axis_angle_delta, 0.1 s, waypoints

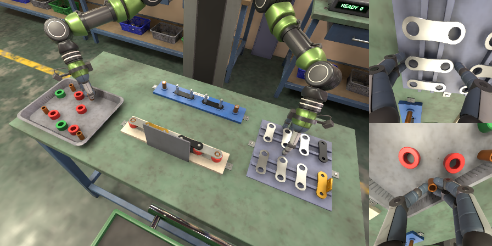R 373 -422 880, 0 0 -100, -70 -71 0, 7, tips 0 -12 145, 12 15 147, -12 11 147. L 429 343 861, -2 0 -100, 97 -23 -2, 98, tips 0 58 145, 12 -57 146, -12 -57 147. Base. Camera 884 43 1439, -62 -9 -78, -18 98 2

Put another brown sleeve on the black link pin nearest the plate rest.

right position: -0.4 8.1 4.0; rotation: -0.26 0.02 0.97 0.5; gripper: 0.0; thumb: 0.0 0.7 -0.2; index: 0.0 -0.6 -0.2; middle: 0.0 -0.5 -0.2
left position: 0.0 0.1 0.0; gripper: 9.7; thumb: 0.0 0.0 0.1; index: 0.0 0.0 0.0; middle: 0.0 0.0 0.0
base: 0.0 0.0 0.0
